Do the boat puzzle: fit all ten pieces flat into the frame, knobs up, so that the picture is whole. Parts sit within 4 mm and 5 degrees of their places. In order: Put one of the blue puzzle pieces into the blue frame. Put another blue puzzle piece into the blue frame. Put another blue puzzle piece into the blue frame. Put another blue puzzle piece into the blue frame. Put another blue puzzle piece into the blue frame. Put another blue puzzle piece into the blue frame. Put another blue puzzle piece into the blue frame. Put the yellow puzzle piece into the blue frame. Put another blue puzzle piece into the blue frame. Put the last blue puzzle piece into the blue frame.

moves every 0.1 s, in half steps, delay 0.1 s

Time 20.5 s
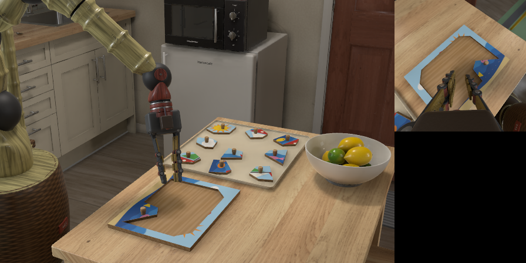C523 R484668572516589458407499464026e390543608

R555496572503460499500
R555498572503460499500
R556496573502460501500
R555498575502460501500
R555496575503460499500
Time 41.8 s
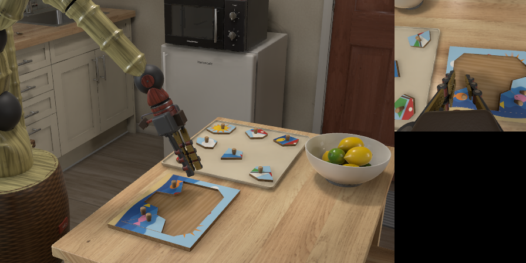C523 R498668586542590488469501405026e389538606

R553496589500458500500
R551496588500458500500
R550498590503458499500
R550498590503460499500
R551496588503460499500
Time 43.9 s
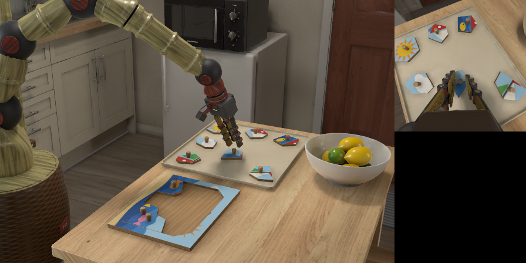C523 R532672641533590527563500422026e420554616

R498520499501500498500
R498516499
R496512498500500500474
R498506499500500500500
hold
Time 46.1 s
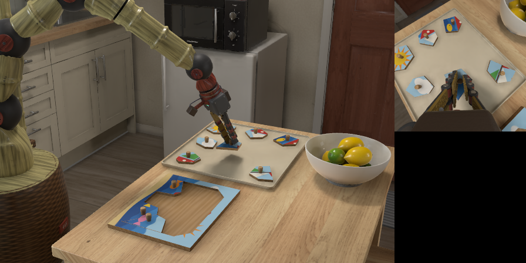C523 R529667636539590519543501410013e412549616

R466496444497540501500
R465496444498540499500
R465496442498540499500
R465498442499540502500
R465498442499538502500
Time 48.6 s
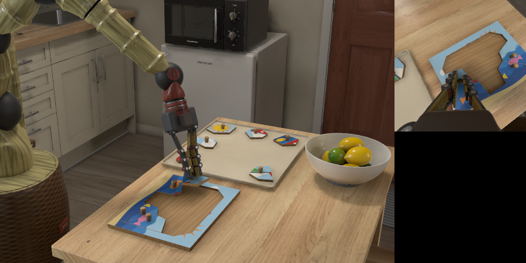C523 R498670582524590464417500444013e398544610

R496524498
R498522499
R498518499
R498514499501498498500
R498510499
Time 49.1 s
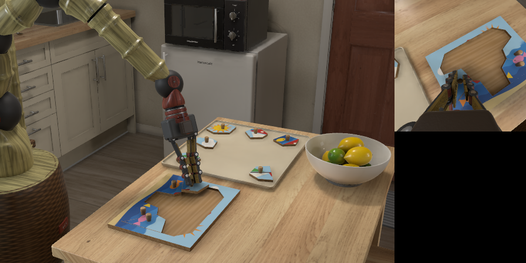C523 R498676582524590464417500444013e400546610

R496508498
R497504501
R496502505
R496500505
hold
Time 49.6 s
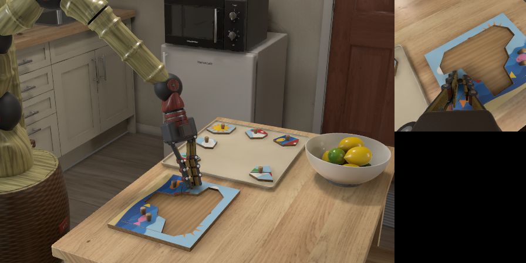C523 R497678583525590465417501444013e401547610

R497498501
hold
hold
R497498501500500500513
hold
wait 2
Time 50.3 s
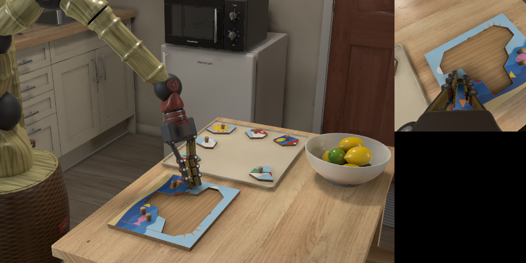C523 R497678583525590464417500444013e401547610

hold
hold
hold
hold
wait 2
R497486496
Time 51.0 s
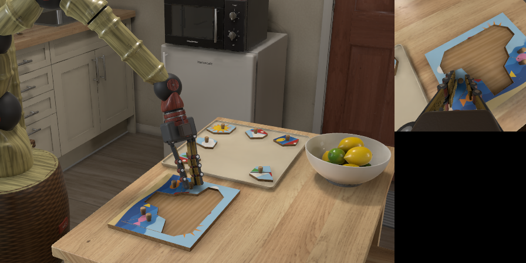C523 R497678583525590465417501444026e401547610

R498474499
R505458504500496500500
R513454515500492500500
R528454529500486500500
R541464544500482500500
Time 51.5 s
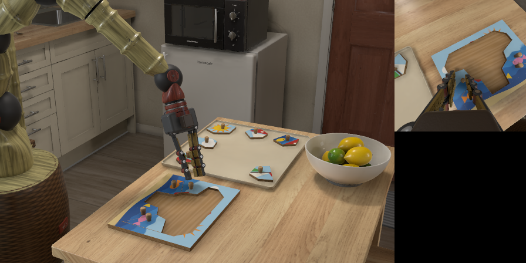C523 R499671585526590466420501441026e398545610

R554478559500480500500
R564490570500480500500
R572496578500480500500
R575498580501480498500
R574498581501480498500
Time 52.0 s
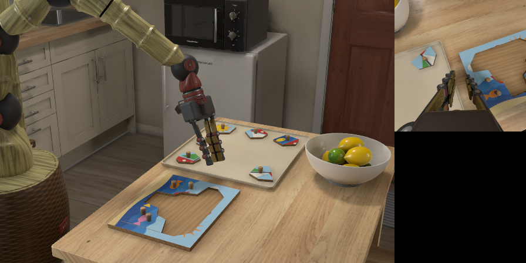C523 R515668602531590470431499428026e405546615

R576496582501480498500
R576496582501480498500
R576496582502480496500
R576496582502478496500
R576494582501478498500
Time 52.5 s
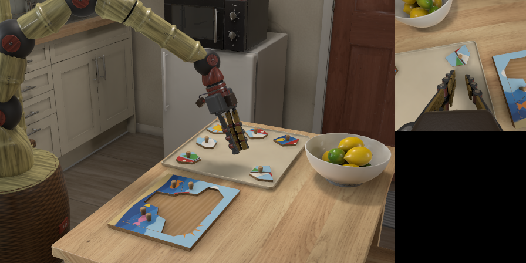C523 R535668623536590475444500417026e418554622

R577496580499480497500
R577496580499480497500
R576496582502480496500
R574496581502480496500
R574496581502480496500
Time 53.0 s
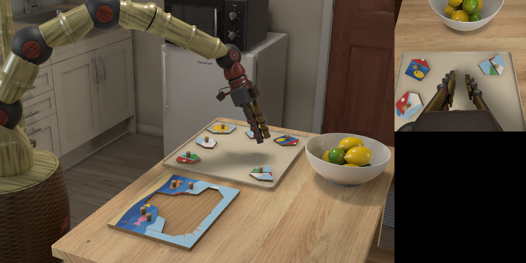C523 R555668643540590482459499409026e431565631

R575496580501478498500
R575500580501478498500
R571506575502480496500
R560510566502480496500
R548508553502480496500
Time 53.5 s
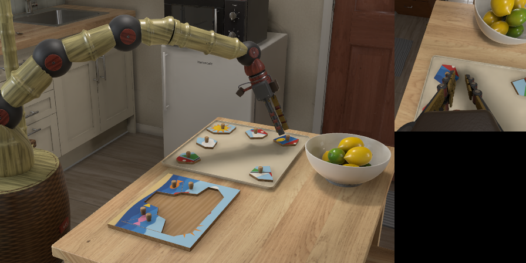C523 R574669663543590489475499403026e445583639

R532504535502482496500
R519502520502488496500
R507500508
R501498503501496498500
hold
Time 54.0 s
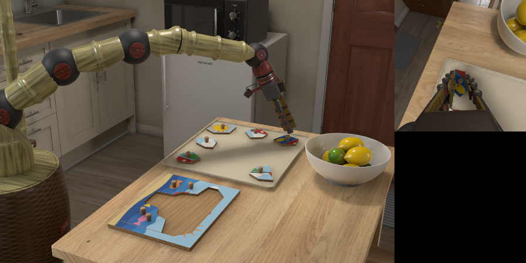C523 R581671671545589494486500401026e450594642

hold
hold
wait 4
R495496497
hold
hold
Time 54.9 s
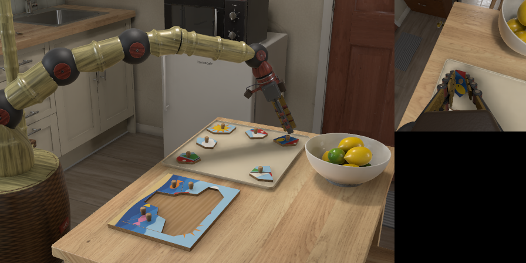C523 R581671671545589494487500401026e450594642

hold
R497506496
R497514496
R495522496
R496520498
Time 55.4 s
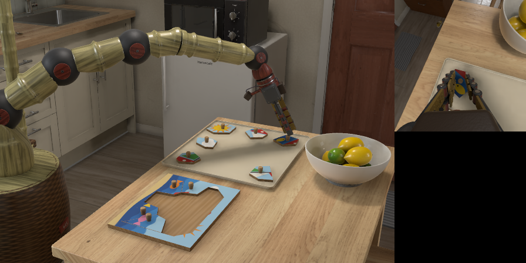C523 R581674670545589494487500401026e451594642

R496516498
R496510498500500500474
R496504498
R496500498
hold
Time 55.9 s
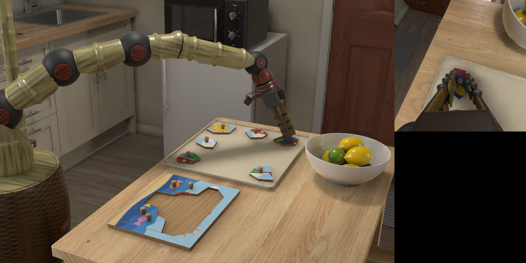C523 R581678670545589494487500401026e451596642

hold
hold
hold
hold
R496482498
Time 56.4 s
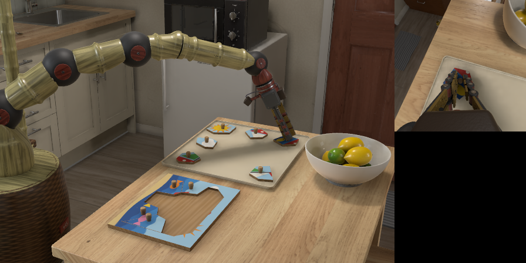C523 R581678670545589494487500401014e451596642

R495470497
R489456490
R480454482500496500500
R467456467500494500500
R453462454500492500500
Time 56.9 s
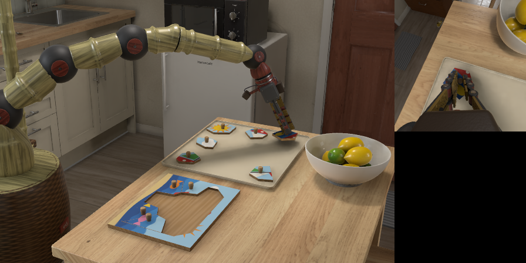C523 R579670668545589495489500401013e449590641

R439476438500492500500
R428488427499492502500
R421496419501492503500
R417496417501492503500
R417496414499492502500
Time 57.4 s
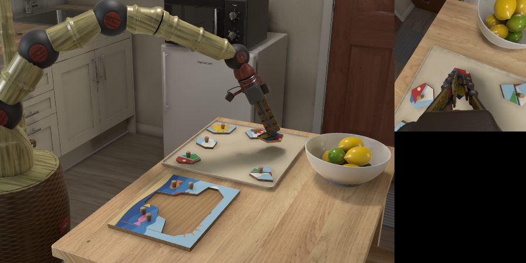C523 R563667652546589498496500400013e436570631

R416496416499492502500
R417496417499490502500
R418496415499490502500
R417496414499492502500
R417498414499492502500
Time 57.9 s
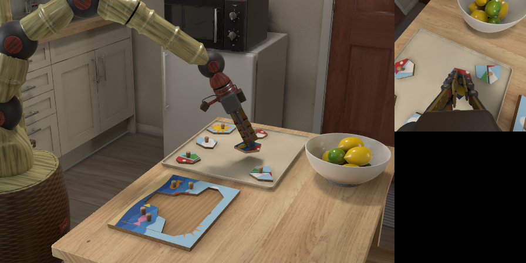C523 R542667631546589502504500400013e420555620

R416496416501492503500
R418496415501492503500
R418496415499492502500
R417498417499492502500
R417498417499492502500
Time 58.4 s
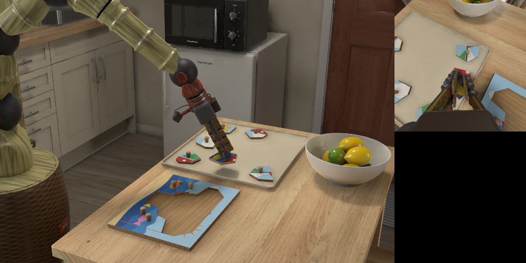C523 R521667610545589505512500401013e405546610

R418496415499492502500
R418496415500492500500
R418498415500492500500
R417498414499490502500
R418498415499490502500
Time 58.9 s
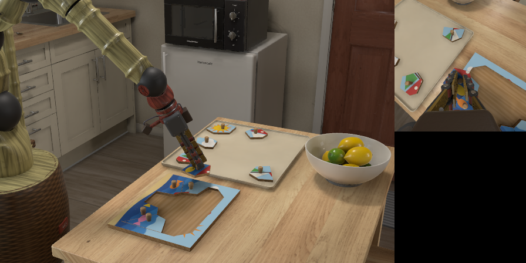C523 R500667589545589509519500402013e389542603

R419502418499492502500
R424508422499492502500
R435510432499492502500
R447512444499492502500
R463510461499494502500
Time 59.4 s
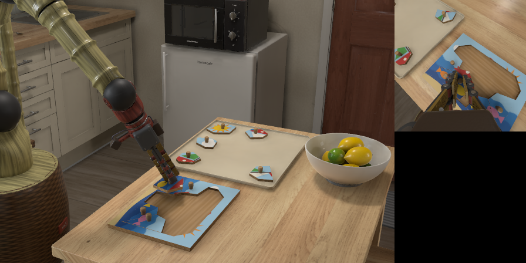C523 R482669571544589513526501404013e379542599

R476506476499494502500
R488502488
Re510490494
Re509488495
R497496501
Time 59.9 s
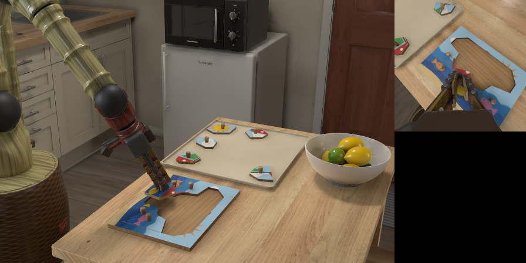C523 R477671566543589514530500405013e378542597

hold
hold
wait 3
R502498501
hold
hold
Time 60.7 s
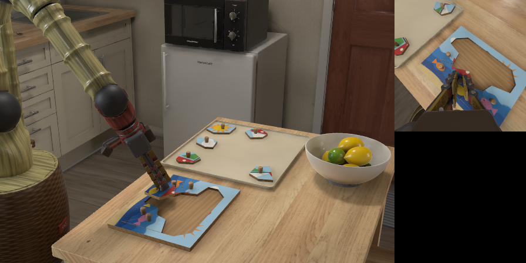C523 R478671566543589514530501404013e378541597

hold
R497496501
hold
R497502501
R498512499498500499500
R496520498
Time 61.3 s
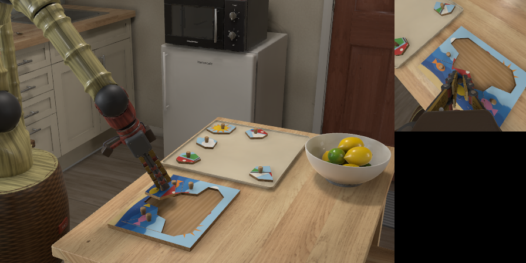C523 R478671566543589514530501404013e378542597

R496522498
R497520501
R499514502
R497512501
R498510499
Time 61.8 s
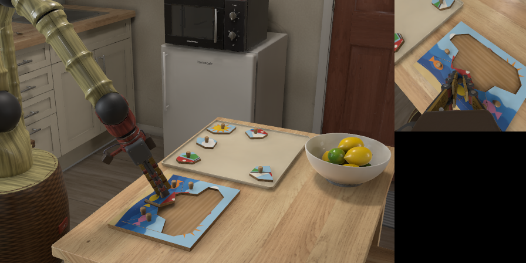C523 R477676566543589513530500405013e381544595

R496506500
R495502502
R492500503
hold
R495500502
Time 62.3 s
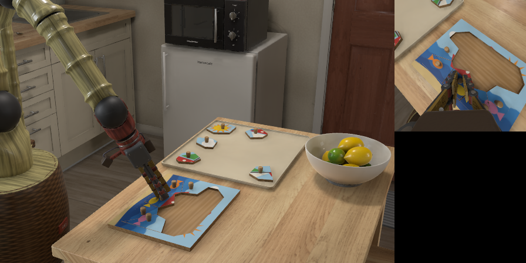C523 R477678567543589513530499404013e381545595

R497500501
hold
hold
R497500501500500500513
hold
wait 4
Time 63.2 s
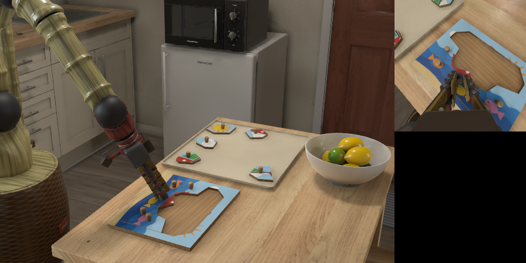C523 R477678567543589513530499405020e381545595

hold
hold
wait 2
R497488501
R499476502500498500500
R502460510500490500500
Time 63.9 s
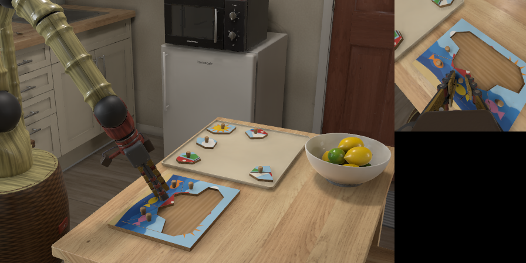C523 R476677567543589513530500405026e381544595

R505456522500482500500
R513458544500470500500
R521466563500462500500
R527478583500460500500
R530490600502460501500
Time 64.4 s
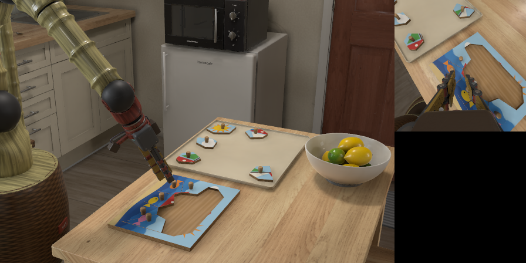C523 R480668577539589522550499414026e379542598

R534496611502458501500
R536496616500458500500
R537496619500458500500
R537494619500458500500
R536496616502458501500
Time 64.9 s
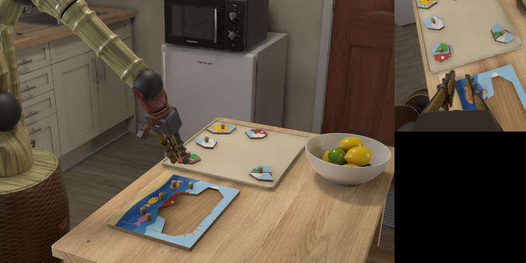C523 R490668605528590533577499437026e387543602

R536498616503458499500
R536498616503458499500
R536496616501458498500
R536494616501460498500
R537496615503460499500
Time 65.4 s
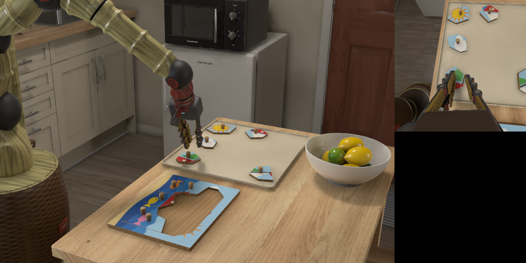C523 R499668635513591540595500469026e401548609

R536500612503460499500
R534506607503458499500
R529510593501458498500
R522510575501460498500
R514506551501468498500
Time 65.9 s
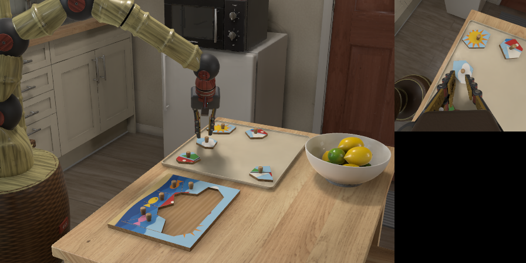C523 R508670661498591541600500504026e416556619

R508504530503476499500
R504500515503486499500
hold
hold
hold
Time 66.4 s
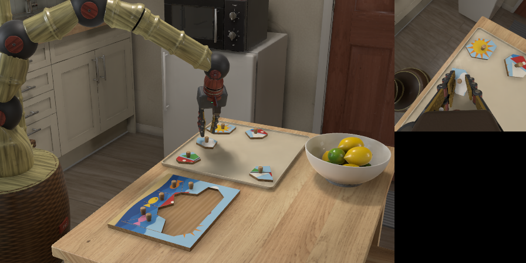C523 R510672667492591541598500519026e423561623

hold
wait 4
R497496496
hold
hold
hold
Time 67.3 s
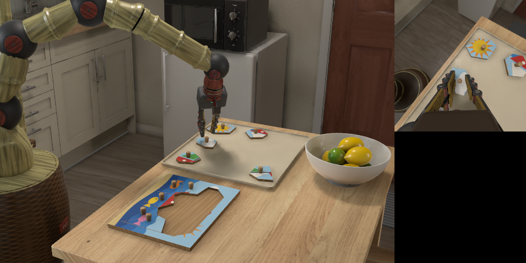C523 R510672667492591541598500519026e423561623

R496504498
R496514498
R496522498
R498520499
R498516499
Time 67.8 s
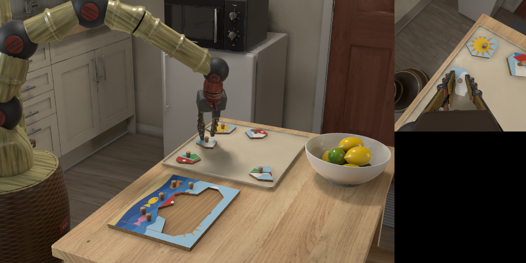C523 R510675667492591541598500519026e424562623

R496510498500500500474
R496506498
hold
hold
R498498499
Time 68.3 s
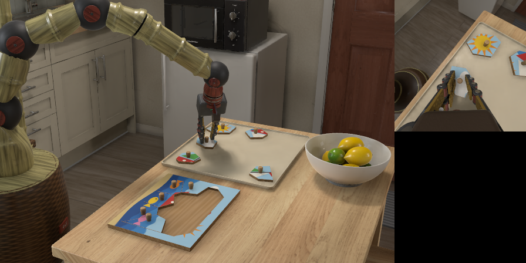C523 R510678667492591541598500519026e425564623

hold
hold
hold
R498484499
R497470496
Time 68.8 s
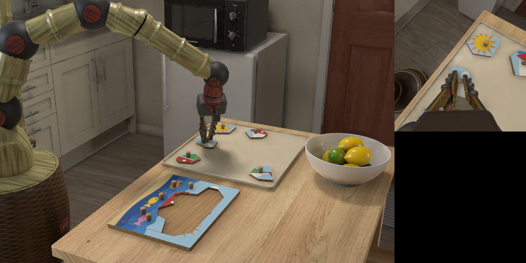C523 R510678667492591541598500519013e425564623

R498456495500508500500
R498452490500518500500
R499454484500530500500
R498462477500538500500
R497476468500540500500
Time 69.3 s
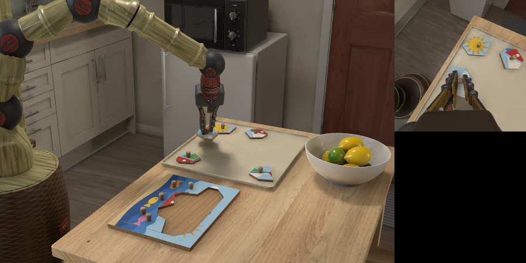C523 R510669665498591542600500504013e420558622

R497488463500540500500
R498498462500540500500
R499498460500542500500
R498496457498542499500
R498496457498542499500
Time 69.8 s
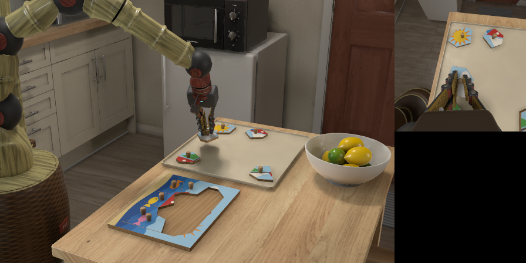C523 R510667656513590540595500469013e411552618

R498496457498542499500
R498496457499540502500
R498496457499540502500
R500496458500542500500
R500496458498542499500
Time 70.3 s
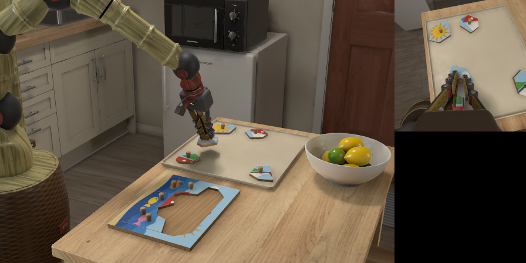C523 R510667645526591533578501437013e404548615

R498496457498542499500
R498496457500540500500
R498496457500540500500
R498496457500542500500
R499496460498542499500
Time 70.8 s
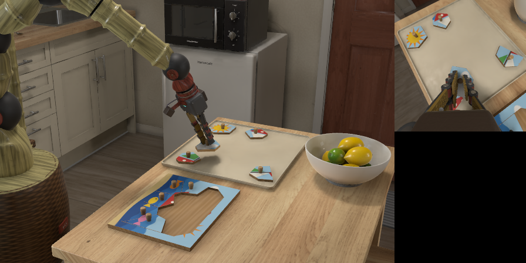C523 R510667635536591522551500414013e399545614

R499498460498542499500
R500496458498542499500
R498496457500542500500
R498498457499542502500
R500496458499542502500
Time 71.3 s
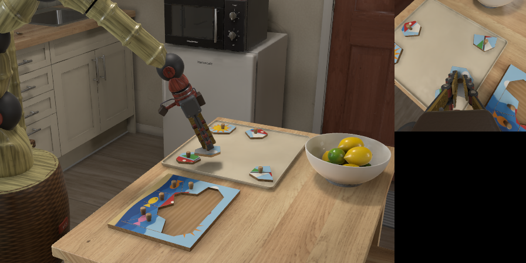C523 R510667624542591507516500401013e396543614

R500496458498542499500
R498496457498542499500
R498496457498542499500
R499496455500542500500
R501498456500542500500
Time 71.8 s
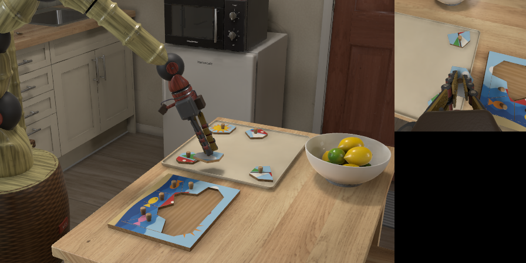C523 R510667614541591492480500402013e396543614

R500496458500542500500
R498498457497542501500
R500496458498542499500
R500496458498542499500
R500494458500542500500
